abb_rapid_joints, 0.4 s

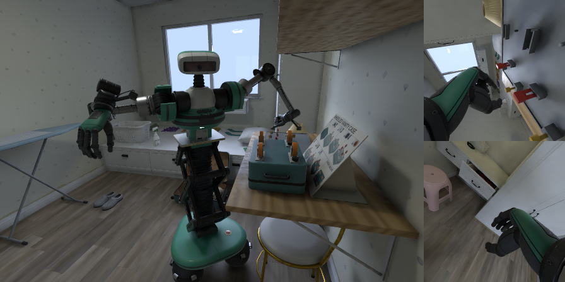R joints 133 98 -107 115 -115 86 -131, 423 -490 1116, 1 1 -100, 82 -57 0, 42, tips 15 18 125, 21 75 125, 4 76 125, -12 76 122, -28 78 109. L joints 19 124 -77 106 92 -89 93, -34 598 955, -66 -48 -57, 59 -81 -1, 15, tips 15 -26 124, 15 -68 126, 6 -43 74, -10 -41 66, -22 -39 59. Torso joints 288. Base. Camera 1138 -412 1336, -88 38 -30, 41 91 -4
T_ROB_R: MoveAbsJ [132.7,98.3,-107.4,115.4,-114.5,86.5,-130.8], vmax, fine, tool0;
T_ROB_R: g_MoveTo 42.0;
T_ROB_R: Set_thumb [15.0,18.3,124.5];
T_ROB_R: Set_index [21.0,74.8,124.8];
T_ROB_R: Set_middle [4.1,75.8,125.0];
T_ROB_R: Set_ring [-12.4,76.3,121.8];
T_ROB_R: Set_little [-27.6,77.8,109.1];
T_ROB_L: MoveAbsJ [19.4,124.2,-77.0,106.3,92.0,-89.0,93.1], vmax, fine, tool0;
T_ROB_L: g_MoveTo 15.0;
T_ROB_L: Set_thumb [14.7,-25.6,124.2];
T_ROB_L: Set_index [15.3,-67.9,125.6];
T_ROB_L: Set_middle [6.1,-43.3,74.2];
T_ROB_L: Set_ring [-9.9,-40.5,65.7];
T_ROB_L: Set_little [-21.6,-38.9,59.3];
Set_torso [288.3];
Set_base [0.0,0.0,0.0];

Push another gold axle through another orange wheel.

T_ROB_R: g_MoveTo 42.1;
T_ROB_R: Set_thumb [15.0,18.7,123.8];
T_ROB_R: Set_index [21.0,75.0,124.8];
T_ROB_R: Set_middle [4.1,75.9,125.0];
T_ROB_R: Set_ring [-12.5,76.5,121.7];
T_ROB_R: Set_little [-27.5,77.6,109.1];
T_ROB_L: MoveAbsJ [18.5,121.2,-80.1,105.4,90.5,-85.4,95.6], vmax, fine, tool0;
T_ROB_L: g_MoveTo 15.5;
T_ROB_L: Set_thumb [14.9,-25.4,124.2];
T_ROB_L: Set_index [15.0,-67.6,125.5];
T_ROB_L: Set_middle [6.5,-43.2,74.3];
T_ROB_L: Set_ring [-9.9,-40.4,65.0];
T_ROB_L: Set_little [-21.1,-39.4,59.0];
Set_base [0.1,0.1,0.0];
